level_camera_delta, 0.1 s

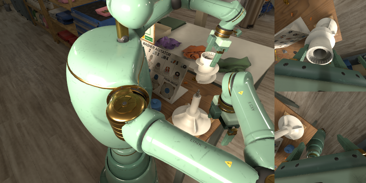R 271 541 365, 0 100 0, 8 0 -100, 110. L 319 455 689, -20 98 -2, 6 0 -100, 75. Base. Camera 850, -3 68 73, 100 5 0

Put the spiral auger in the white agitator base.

R500500500 L486499475500500500490 B500500500
